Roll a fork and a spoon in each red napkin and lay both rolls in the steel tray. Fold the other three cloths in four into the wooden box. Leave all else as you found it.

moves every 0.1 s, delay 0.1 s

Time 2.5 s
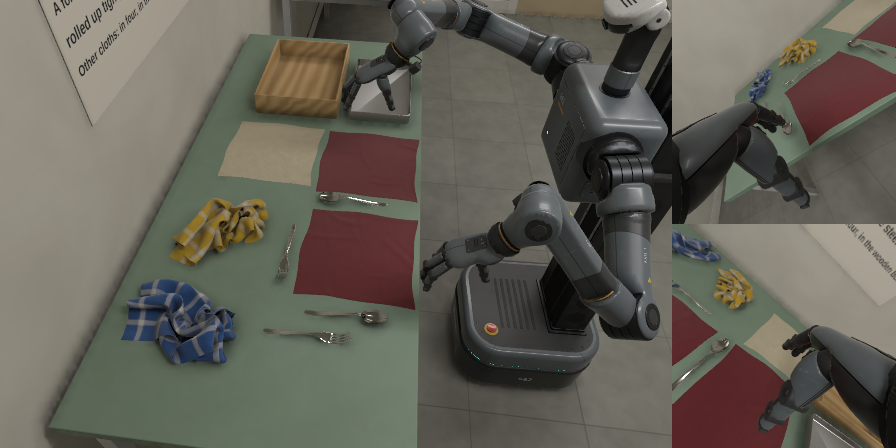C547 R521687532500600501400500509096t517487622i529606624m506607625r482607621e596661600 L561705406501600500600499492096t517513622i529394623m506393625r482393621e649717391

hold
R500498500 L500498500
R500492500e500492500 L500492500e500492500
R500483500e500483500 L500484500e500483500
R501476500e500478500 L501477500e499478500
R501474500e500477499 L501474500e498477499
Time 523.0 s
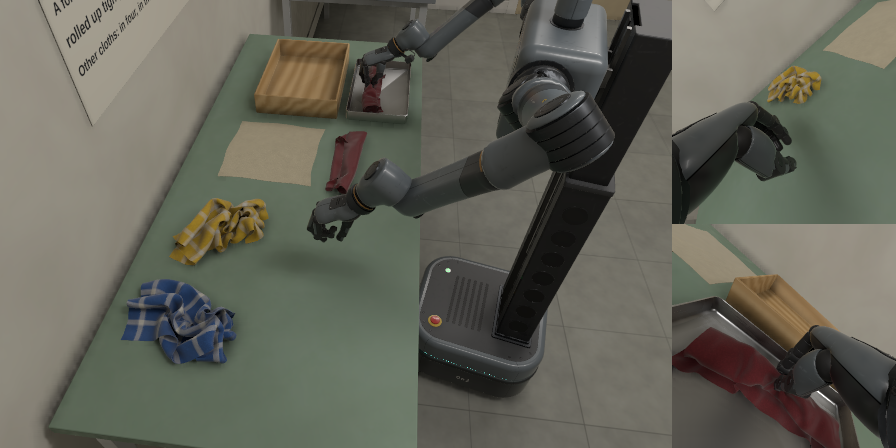C547 R529732631480598502402480507000t515535625i524550625m506550626r487548621e639646635 L498711438500600500598500483019t516471624i525435624m506436624r487460566e581606395

R509503500500500513500
R509504501501500514500
R510505502501500516500
R511505504501500515500
R511505505501501511500
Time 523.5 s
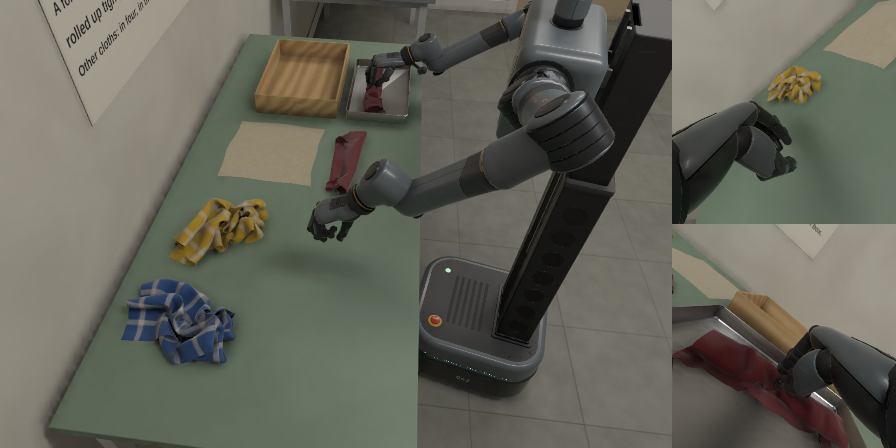C547 R533732631455589502411455505000t515535625i524549624m506550626r487548621e659674622 L498710439500600500598500483019t516471624i525435624m506436624r487460566e581606395

R507505504501501506500
R503504503500501503500
hold
hold
hold
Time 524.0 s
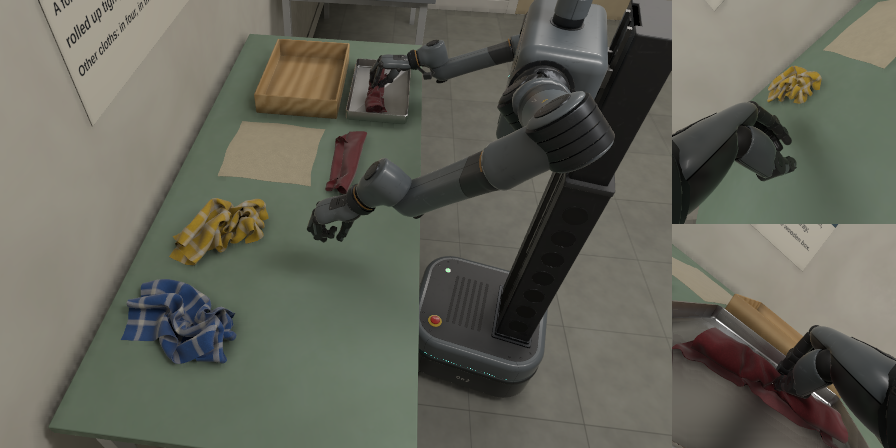C547 R534733631450586503414450505000t515535625i524549624m506550626r487548621e662681615 L498711438500600500598500483019t516471624i525435624m506436624r487460566e581606395

hold
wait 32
R500502501500500499500t504523492i499489496m500493496
Rt503513495i500501500m500501498r499507501
R499501501500501498500t502496498i501513501m500515500r499517501
R499500501t502486499i502519499m500518499r498520501
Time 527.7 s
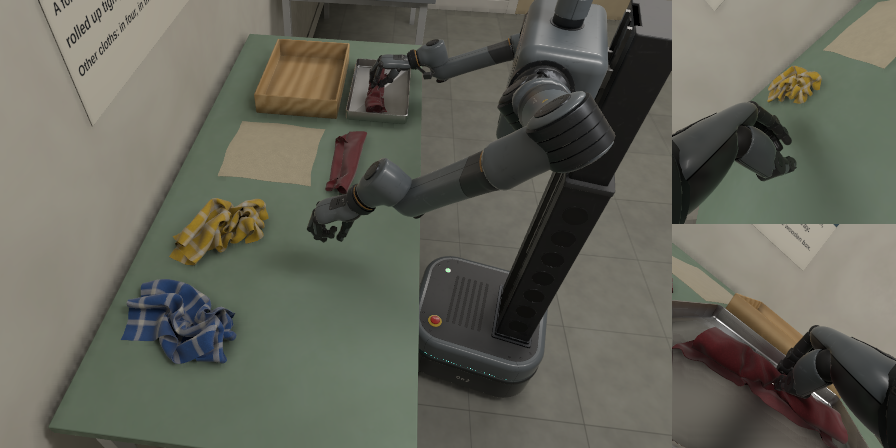C547 R534733632451587503413451505000t515537624i524553625m506553625r487552621e662679617 L498711439500600500598500483019t516471624i525435624m506436624r487460566e581606395

R499499501500500499500t501483500i502519499m500514499r499512500
R500498501t500489500i501511499m500509499r499508499
R500498500500500499500m500504500
R500499500
R499499500499500499500i500499500
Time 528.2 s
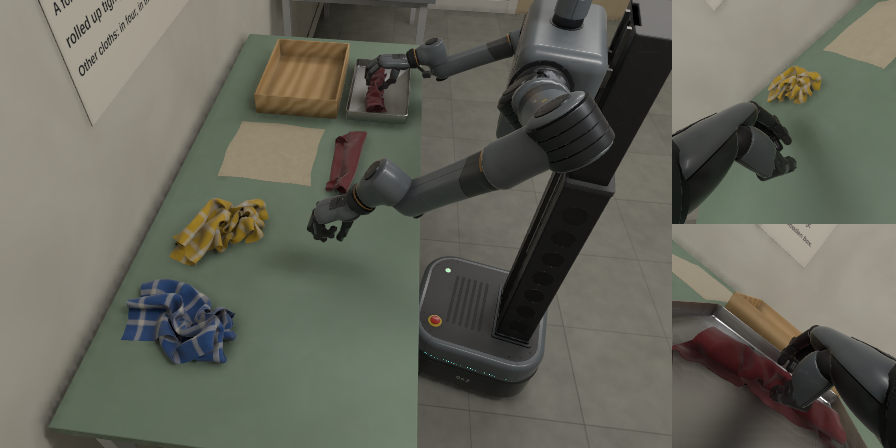C547 R534733632453588504412452506033t516522623i526572624m506571624r485570621e661677618 L498710439500600500598500483019t516471624i525435624m506436624r487460566e581606395

R500499500499500498500
R500498500t500501500
R500498500500500499500
hold
hold
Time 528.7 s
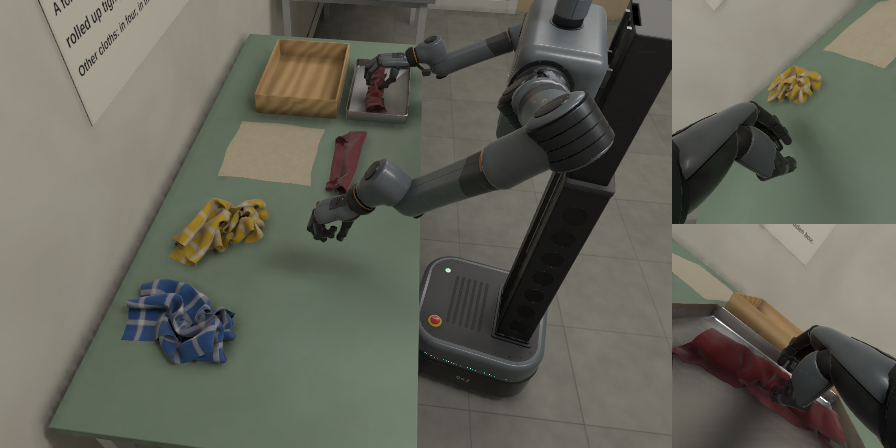C547 R534732632455589503411455506032t517523623i526571624m506571624r485571621e660674621 L498710439500600500598500483019t516471624i525435624m506436624r487460566e581606395

hold
R500497500500500499500
R500493499500500498500
R500489498500500496500
R501486498500500495500
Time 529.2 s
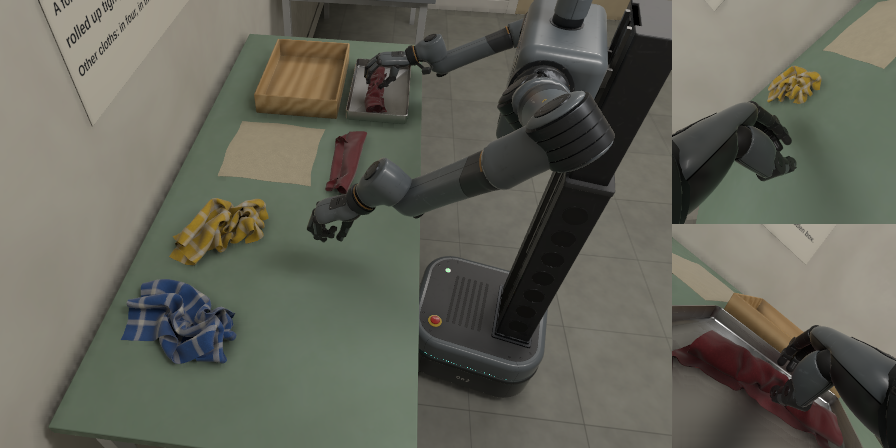C547 R534730632457590503410457506032t517523623i526571624m506571624r485571621e659668624 L498710439500600500598500483019t516471624i525435624m506436624r487460566e581606395

R502485498500500495500
R502485497499499495500e490462515
R502486497499499495500
R501486498500500495500
R501488498500500496500
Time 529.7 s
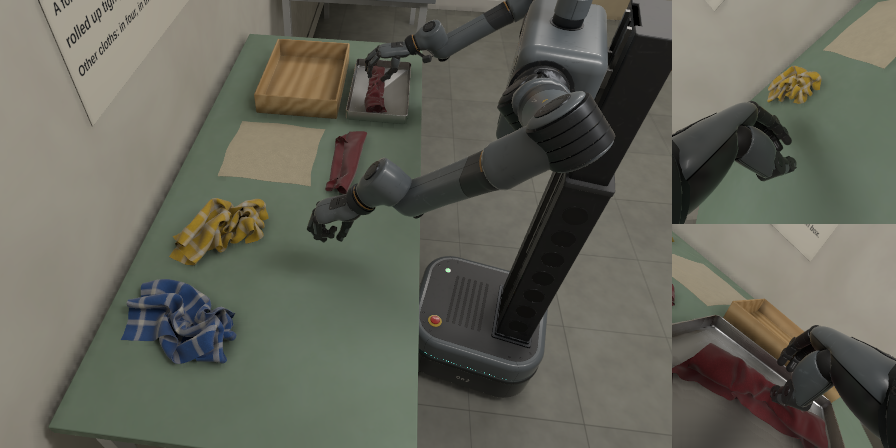C547 R535723630464593502407464506032t517523623i526571624m506571624r485571621e656652631 L498710439500600500598500483019t516471624i525435624m506436624r487460566e581606395

R501491499500500497500
hold
R500498500500500499500
hold
R500500500
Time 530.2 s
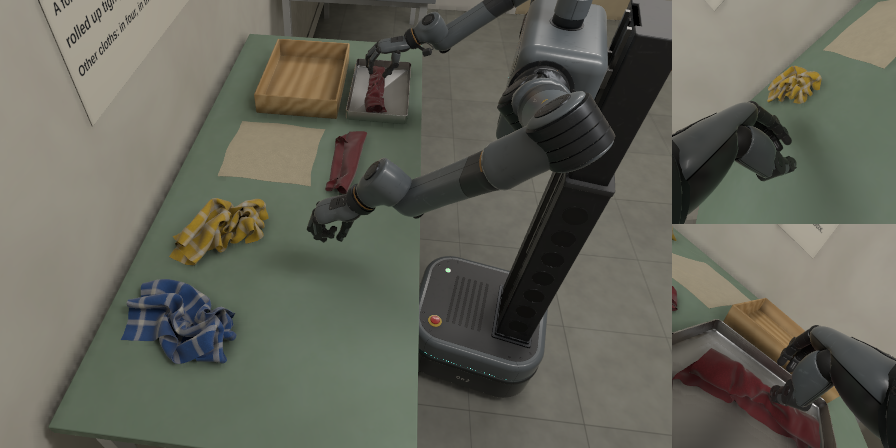C547 R536719630469595502405469506032t517523623i526571624m506571624r485571621e653642633 L498710439500600500598500483019t516471624i525435624m506436624r487460566e581606395

R500501498t500496500i500504500m500504500r500504500
R498498493499500499500t500491500i501509500m500509500r499509500
R496495485499500498500
R494492477500500496500
R492490470500500494500
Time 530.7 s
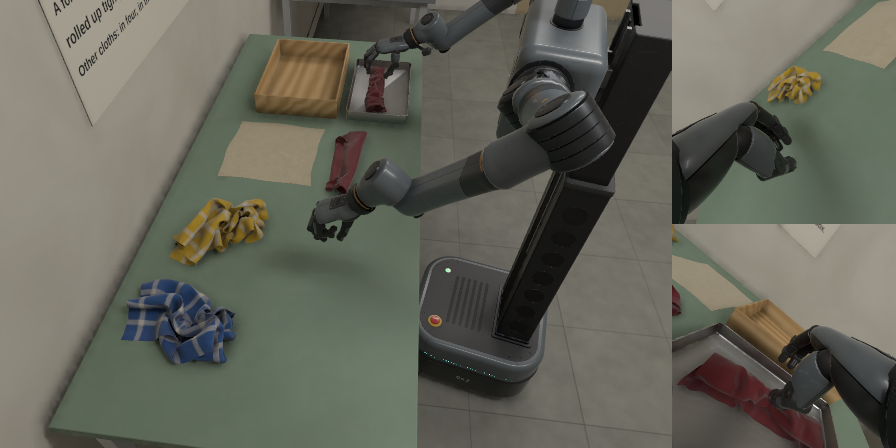C547 R535718625471596501404471507048t516515623i526579624m506579624r485579621e649638634 L498710439500600500598500483019t516471624i525435624m506436624r487460566e581606395

R492489468500501494500
R493490467500501494500
R493490468500501494500
R493490467500500494500
R492492466499500494500
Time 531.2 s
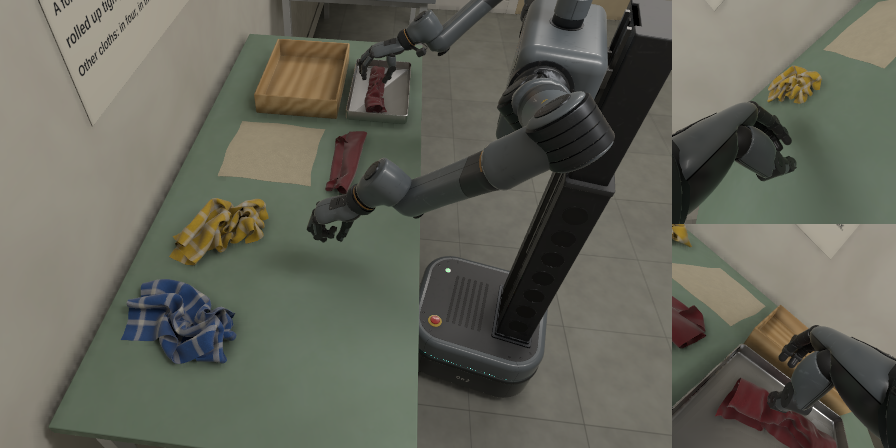C547 R531713608482598501402482508049t516514623i527580624m506580624r484580621e640635635 L498710439500600500599500483019t516471624i525435624m506436624r487460566e581606395

R491494466499501494500
R490497467500501494500
R490499466500502495500
R490500466499502495500
R490500466499502495500
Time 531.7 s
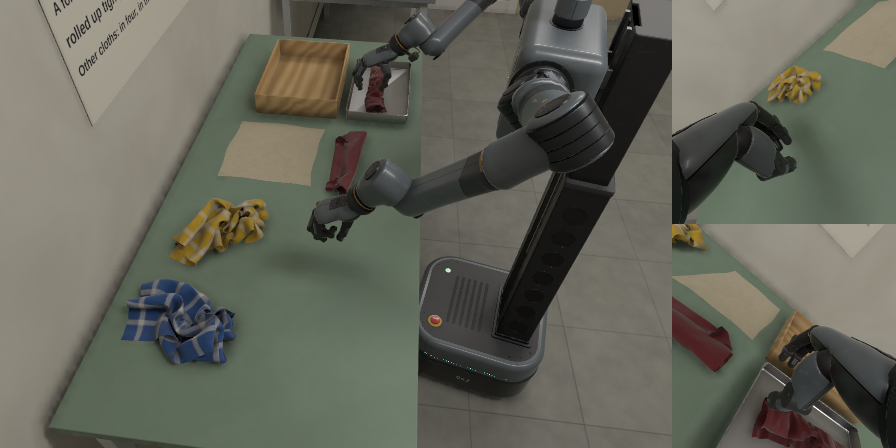C547 R527711592492600501401492510049t516514623i527580624m506580624r484580621e630641636 L498710439500600500598500483019t516471624i525435624m506436624r487460566e581606395

R490500467499501494500e467513495
R490501466499501494500e466513493
R490501466500502495500e464513490
R490501466500502495500
R490500467499502495500
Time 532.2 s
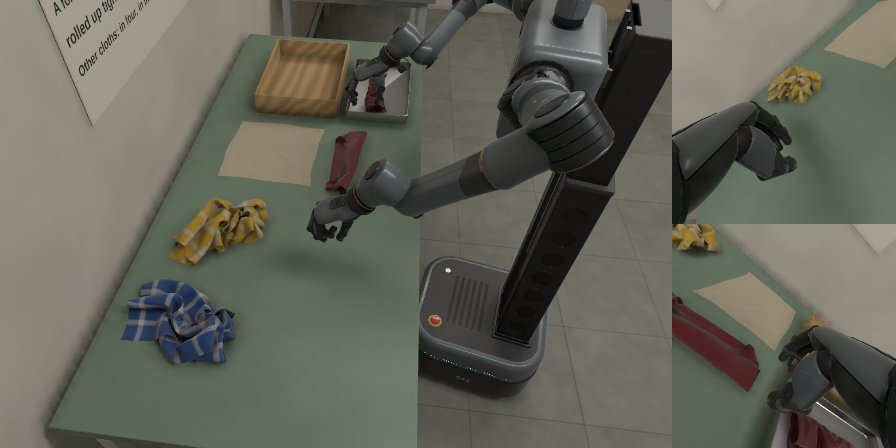C547 R522712571503600499401503514049t516514623i527580624m506580624r484580621e608651631 L498711439500600500599500483019t516471624i525435624m506436624r487460566e581606395

R491501467499502495500
R490501466499501495500
R491503467499501494500
R491507468499502494500
R492512470499502494500e472508478
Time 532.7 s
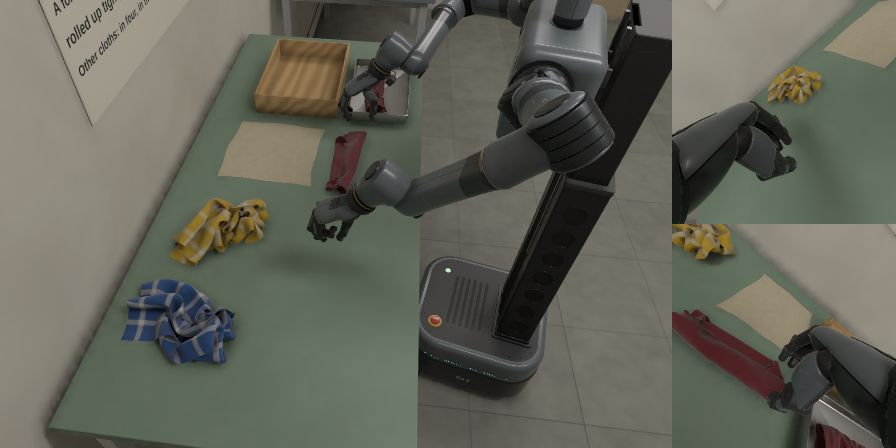C547 R517713553514599497402514517049t516514623i527580624m506580624r484580621e590657620 L498710439500600500599500483019t516471624i525435624m506436624r487460566e581606395

R493516471499502494500e475508478
R494518473499502494500e478510477
R495515478499501495500e484509481
R496511484499501497500e489506486
R498506492
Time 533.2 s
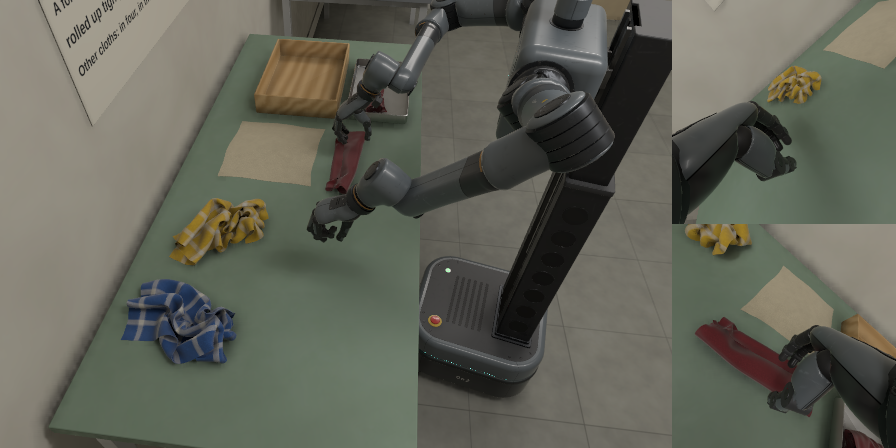C547 R514721539525597495405525520049t516514623i527580624m506580624r484580621e580661609 L498711438500600500598500483019t516471624i525435624m506436624r487460566e581606395

hold
R500499500
hold
hold
hold
R501503499500500501500
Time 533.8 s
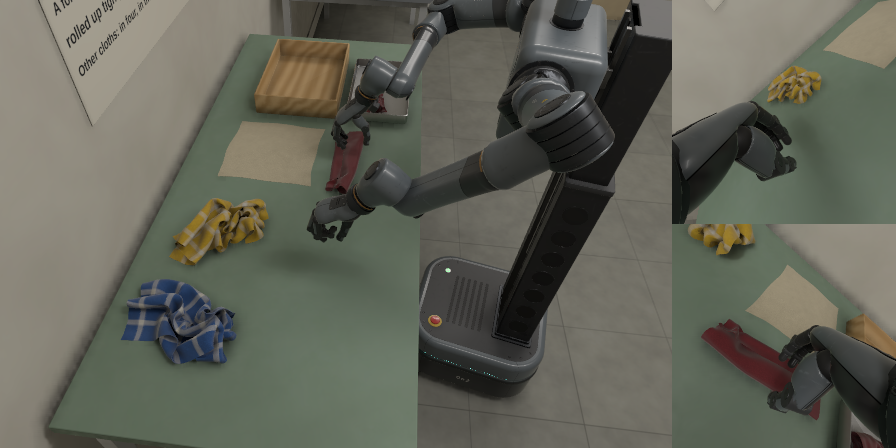C547 R513722538525597495405525520049t516514623i527580624m506580624r484580621e579661609 L498711439500600500598500483019t516471624i525435624m506436624r487460566e581606395

R502507498500500503500
R502511497501500505500
R503513496502500507500
R503515495502500508500
R503515496501500507500
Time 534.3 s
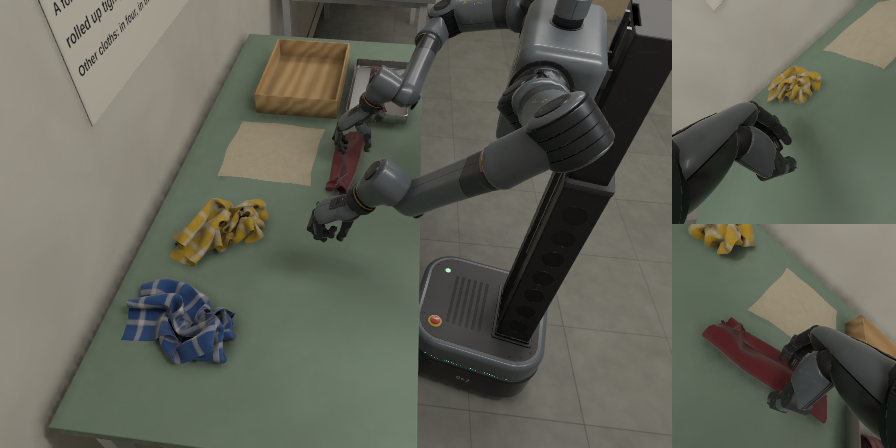C547 R514728536515599497403515520049t516514623i527580624m506580624r484580621e581666608 L498711439500600500598500483019t516471624i525435624m506436624r487460566e581606395

R502516497501500506500
R502516497501500505500
R501512498
R500509500
R500505501
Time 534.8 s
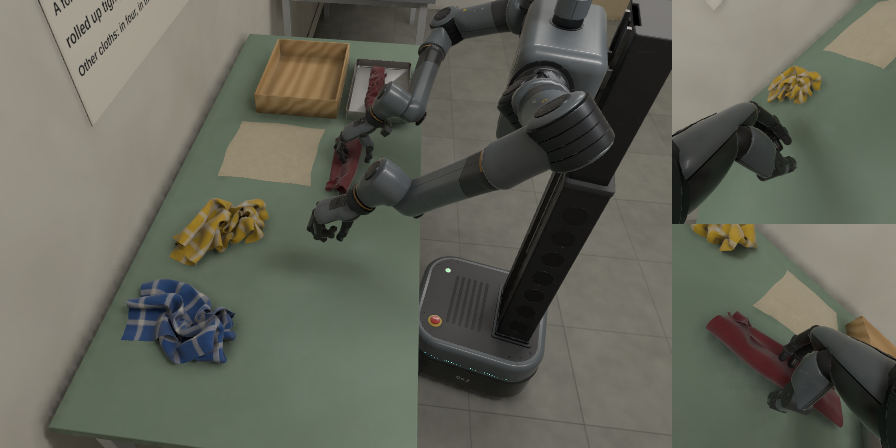C547 R515735535508600498403509521049t516514623i527580624m506580624r484580621e583670607 L498710439500600500598500483019t516471624i525435624m506436624r487460566e581606395

hold
hold
hold
R500502500
R500504500
R500503500
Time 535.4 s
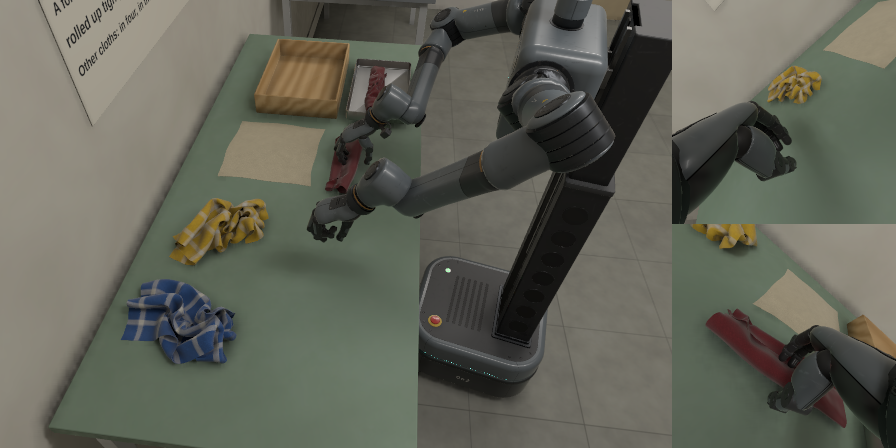C547 R515736535509600498403509521049t516514623i527580624m506580624r484580621e583670607 L498711439500600500598500483019t516471624i525435624m506436624r487460566e581606395

hold
hold
R500502500
R500504500
hold
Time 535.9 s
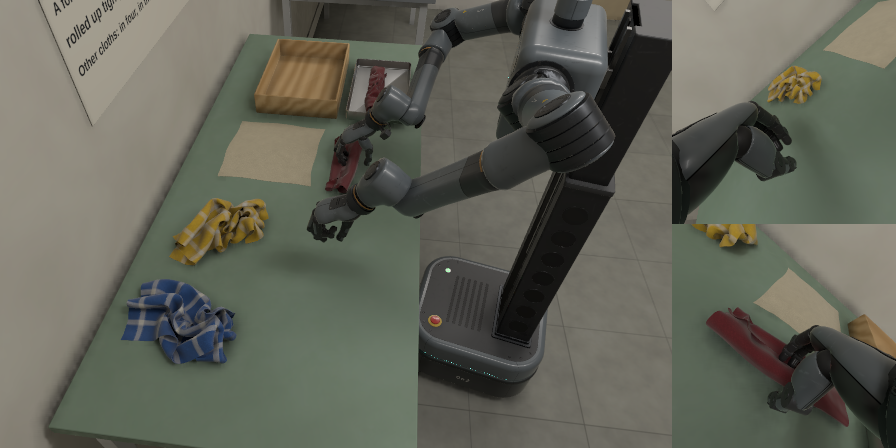C547 R514737535508600498402508521049t516514623i527579624m506580624r484580621e583671607 L498710439500600500598500483019t516471624i525435624m506436624r487460566e581606395

Rt500500501
Ri500501501
Rm500501501
Ri500500501m500500501
Rt500505500i500495500m500495501r500495500
R500502500500500498500i499494500m500495500
R500501500499500497500t500505500i499494500m500495500r500495500
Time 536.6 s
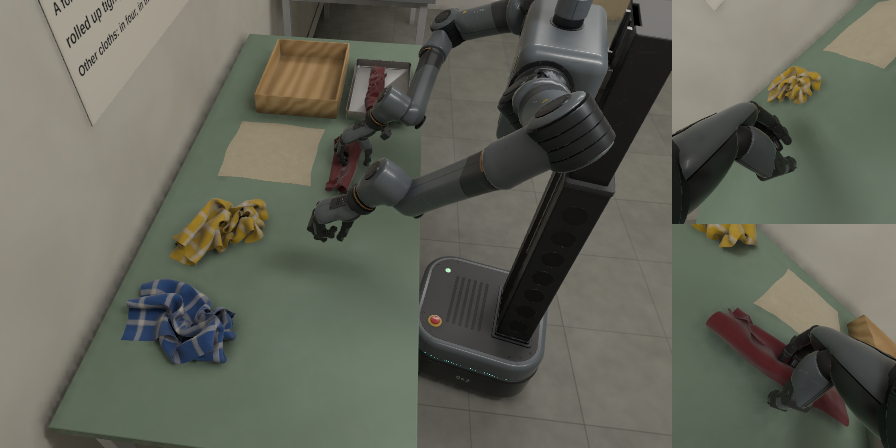C547 R514737535508600498403509521042t516517624i526576625m506576625r485576621e583671607 L498710439500600500598500483019t516471624i525435624m506436624r487460566e581606395

R501501500499500497500t500505500i499494500m500495500r500496500
R501501500500500497500t500505500i499494500m500495500r500496500
R500501500500500497500t500505500i499494500m500495500r500496500
R499502500499500497500t500505500i499494500m500495500r500496500
R499502501t500506500i499494500m500495500r500496500
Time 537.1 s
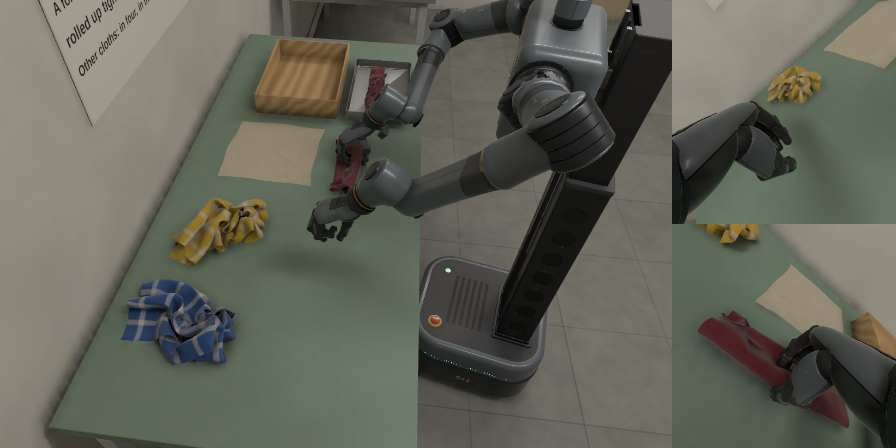C547 R514737535513599497403513520027t516524624i525566625m506569625r485570621e582670606 L498710439500600500598500483019t516471624i525435624m506436624r487460566e581606395

R499502501500500498500t500506500i499494500m500495500r500496500e497496499
R499502501500500497500t500505500i499494500m500495500r500496500
R498502500499500497500t500506500i499494500m500495500r500496500
R498501500499500498500t500506499i499494499m500495500r500496500
R499502501499500498500t500507499i499493499m500495500r500496500
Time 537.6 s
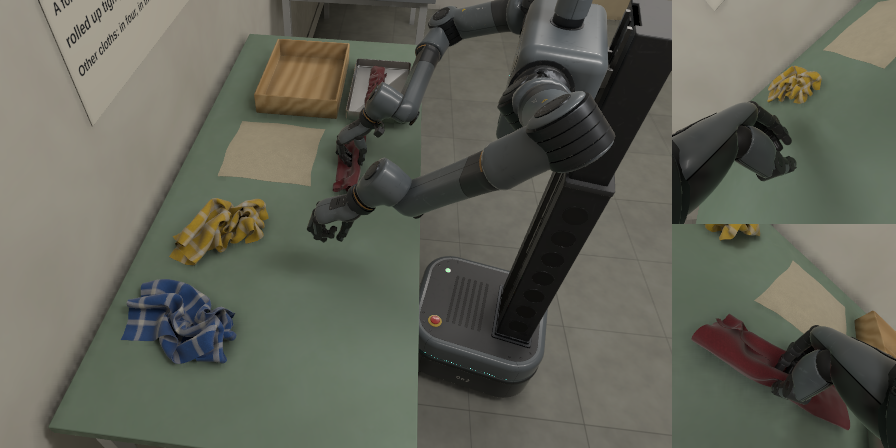C547 R513737535516599496404517520014t516529624i525558625m506562625r486564621e581669606 L498710438500600500599500483019t516471624i525435624m506436624r487460566e581606395

R498502501500500497500t501503499i499493499m500495500r500496500
R498502501500500497500i500496500m500494500r500496500
Ri500499499m500494499r500496500
R499502501499500498500m500493499r500496500
R498502501499500498500t501506499i500496499m500498499r501494500
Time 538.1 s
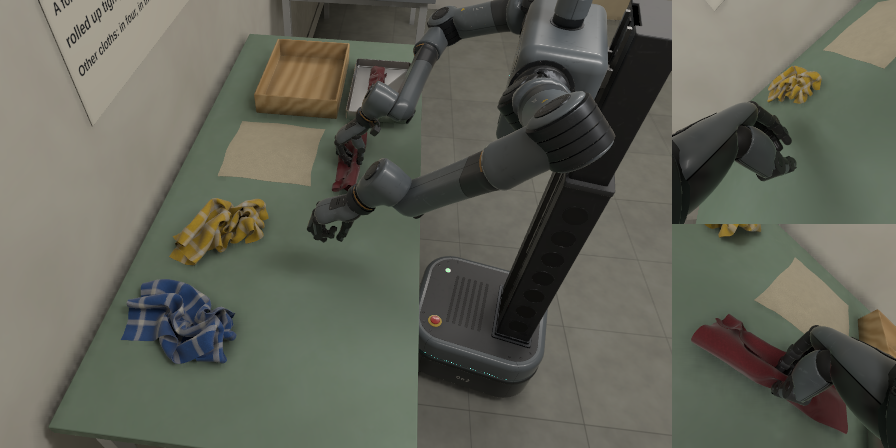C547 R513737535520598496404520520011t516528624i524555625m506557625r486558621e580669605 L498711438500600500598500483019t516471624i525435624m506436624r487460566e581606395

R498502500500500498500t501511497i499494498m500497498r501491500
Rt501516496i499492498m500497498
Rt502517495i499492497m500497498
Rt502517496
hold
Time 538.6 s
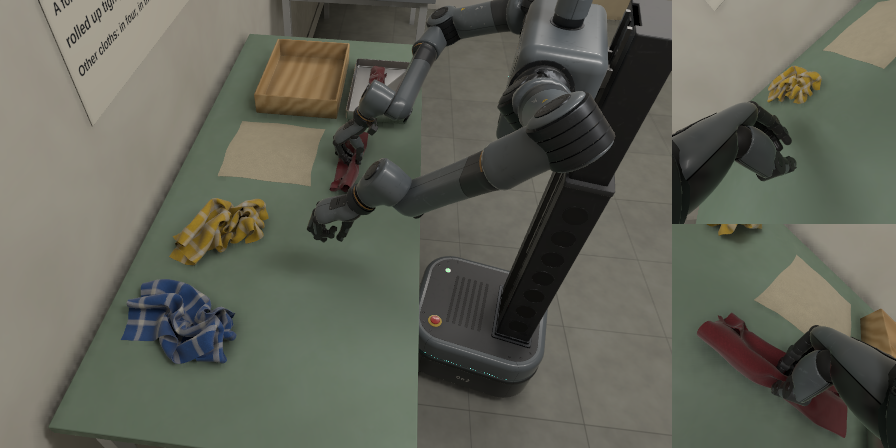C547 R512737535522597496405523520007t516529624i524552624m506554624r487553622e579668604 L498710439500600500598500483019t516471624i525435624m506436624r487460566e581606395

R501503501r500495498
Rt501509497i500495498m500499500
Rt500506498i500497499
Rr500498499
hold
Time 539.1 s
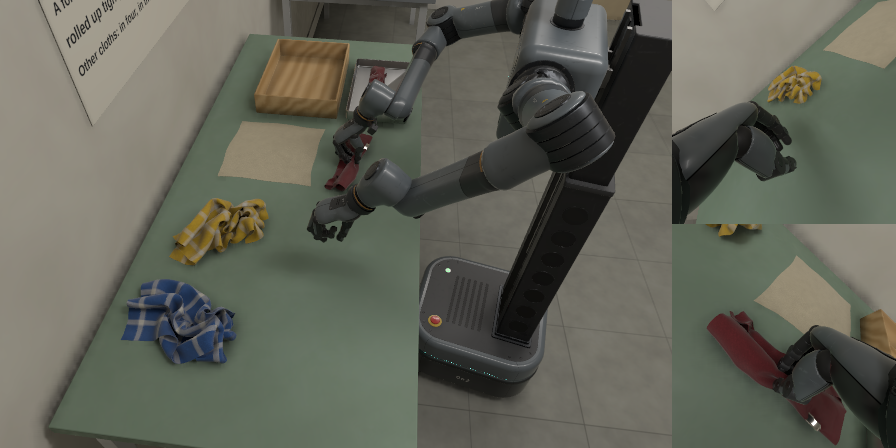C547 R512737535522597496405523520002t517533623i524551624m506553623r487550621e579668605 L498710438500600500598500483019t516471624i525435624m506436624r487460566e581606395

hold
hold
hold
hold
hold
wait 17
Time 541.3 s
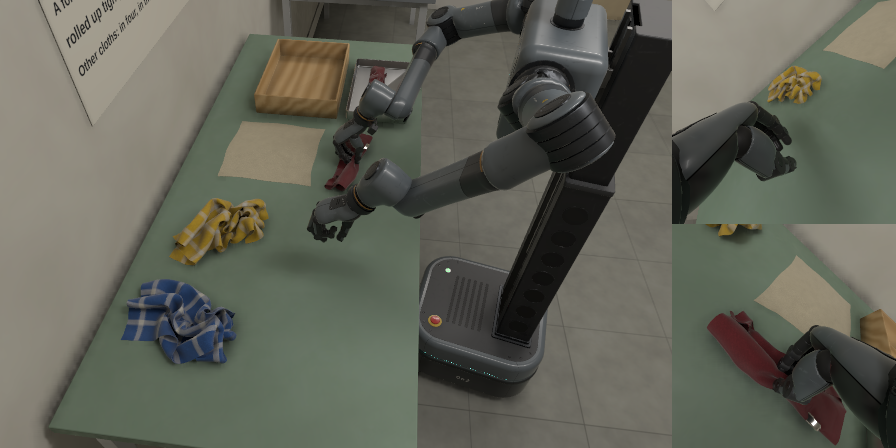C547 R512737535522597496405523520002t517533623i524551624m506553623r487550621e579668605 L498710438500600500598500483019t516471624i525435624m506436624r487460566e581606395

hold
hold
hold
hold
hold
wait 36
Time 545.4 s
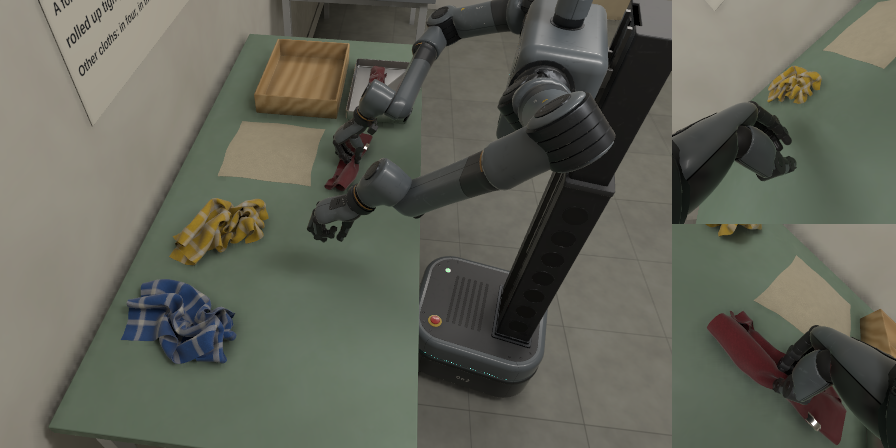C547 R512737535522597496405523520002t517533623i524551624m506553623r487550621e579668605 L498710438500600500598500483019t516471624i525435624m506436624r487460566e581606395

hold
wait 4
R501501500
R501497501
R501493501500499500500
R500488500t501506499
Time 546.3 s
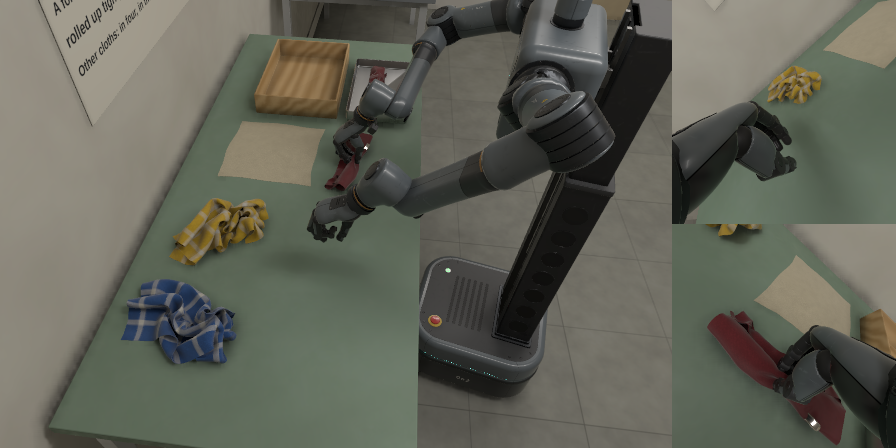C547 R512736535522597496405523520001t516534623i524551624m506553623r487549621e579668605 L498711439500600500598500483019t516471624i525435624m506436624r487460566e581606395

R500486501500499500500i500496499
R501486502500499500500t501507498
R502487503500498500500t501504499
R502488503
R502487504500499500500
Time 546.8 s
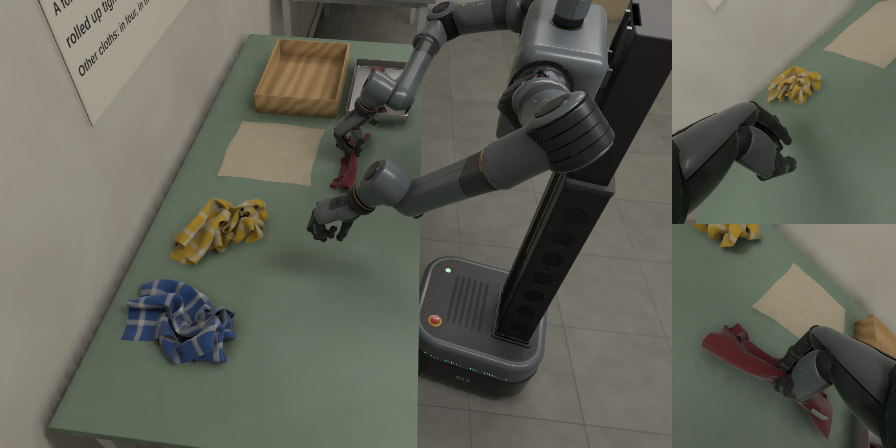C547 R513729536522597496404523517001t517534623i524551624m506553624r487549621e580665608 L498710439500600500598500483019t516471624i525435624m506436624r487460566e581606395

R503487505500498500500t501505499e502491507
R503487505t501506499m500499500e502491507
R503488505500498500500t501508498i500495499e502492507
R503488504t501509497m500498499
R503487505500499500500t501510497i499493497m500497499
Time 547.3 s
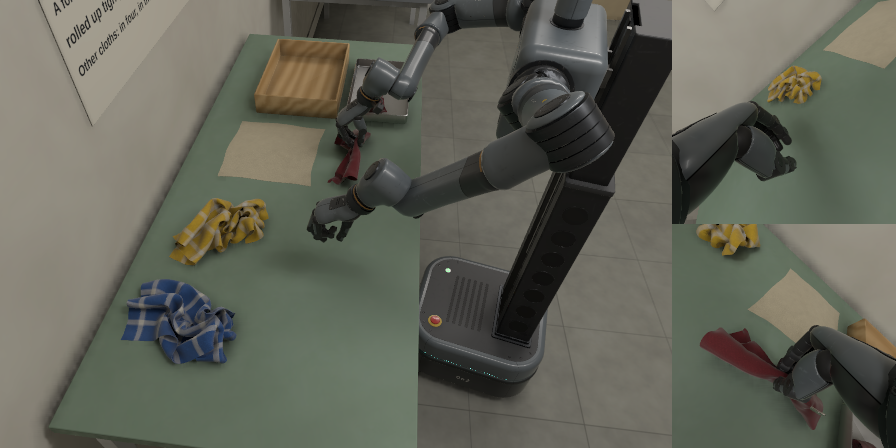C547 R514722539522597497404522514001t517535623i524551625m506553624r487549621e581661611 L498711439500600500598500483019t516471624i525435624m506436624r487460566e581606395

R503487504500498499500t501511497i499492497r500499500
R502488504t502512496m500496499
R502490503500499500500
R502493503500499500500r500499499
Ri499492497
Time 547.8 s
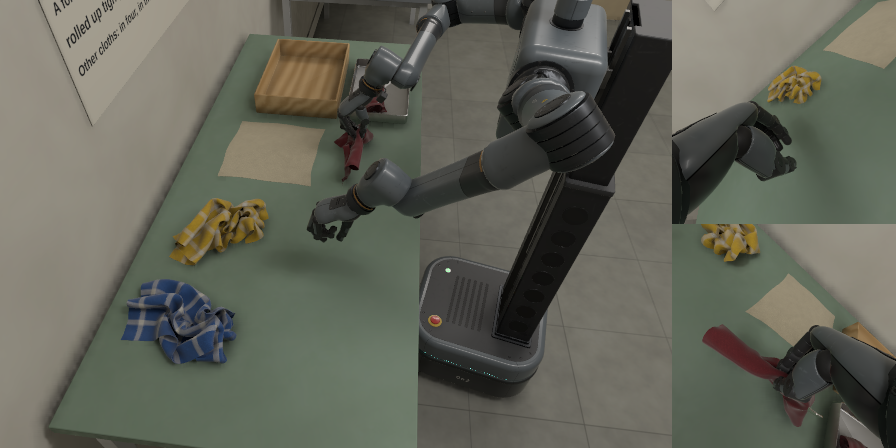C547 R515716541522597497403523512000t516535623i524551625m506552624r487548621e582658614 L498711439500600500598500483019t516471624i525435624m506436624r487460566e581606395

hold
hold
hold
Rr500501500
hold
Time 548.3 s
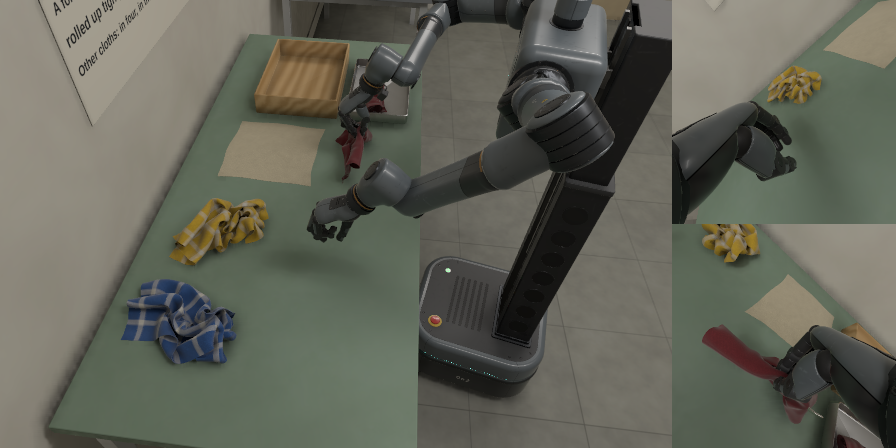C547 R515716541523597497403523512000t516535623i524551625m506552624r487548620e582658614 L498711439500600500598500483019t516471624i525435624m506436624r487460566e581606395

hold
hold
hold
hold
hold
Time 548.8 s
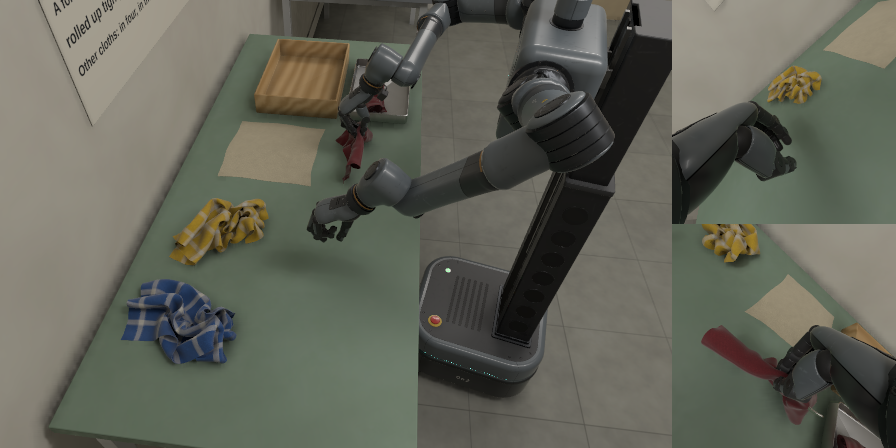C547 R515716541523597497403523512000t516535623i524551625m506552624r487549620e582658614 L498711439500600500598500483019t516471624i525435624m506436624r487460566e581606395

hold
hold
hold
hold
hold
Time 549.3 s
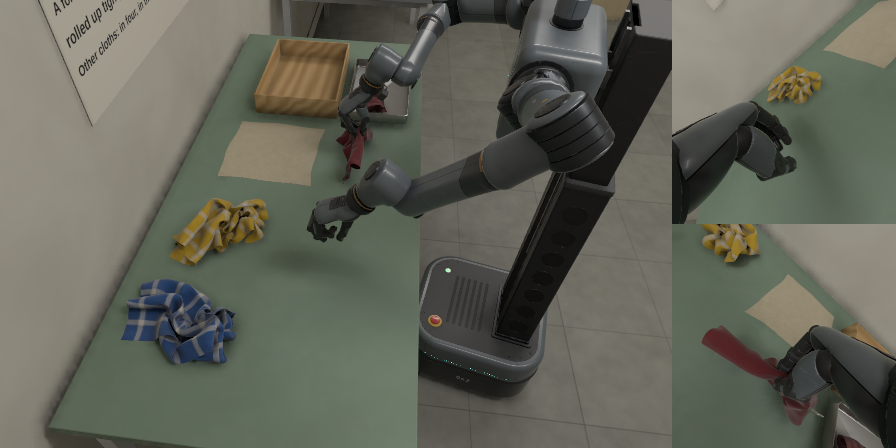C547 R515716541523597497403523512000t516535623i524551625m506552624r487549620e582658614 L498711439500600500598500483019t516471624i525435624m506436624r487460566e581606395

hold
hold
hold
R501502499
R501504497500500501500
